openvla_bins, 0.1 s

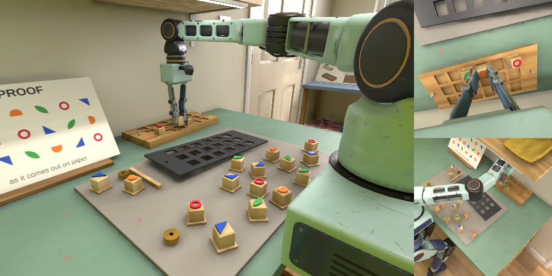R -102 -78 858, 0 93 36, -63 28 -73, 25. Base. Camera 301, 0 -93 -36

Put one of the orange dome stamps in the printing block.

129 130 129 128 128 128 26 128 128 128
